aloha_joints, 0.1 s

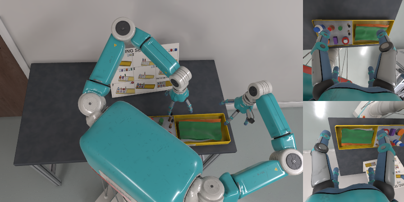R joints 82 54 -59 94 103 -99 -28, 462 -199 1129, -10 10 -99, 5 99 10, 126, tips 0 -73 123, 73 0 123, 0 73 123, -73 0 123. L joints 113 42 -87 117 -73 69 93, 343 37 1129, 9 -10 -99, 99 -4 9, 126, tips 0 73 123, 73 0 123, 0 -73 123, -73 0 123. Torso joints 522. Base. Camera -240 -145 2167, 43 24 -87, 60 -79 8
[1.975, 0.733, -1.519, 2.044, -1.271, 1.207, 1.616, 1.00, 0.000, 0.073, 0.123, 0.073, 0.000, 0.123, 0.000, -0.073, 0.123, -0.073, 0.000, 0.123, 1.427, 0.941, -1.036, 1.643, 1.789, -1.734, -0.496, 1.00, 0.000, -0.073, 0.123, 0.073, 0.000, 0.123, 0.000, 0.073, 0.123, -0.073, 0.000, 0.123, 0.522, 0.000, 0.000, 0.000]

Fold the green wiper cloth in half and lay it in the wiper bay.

done
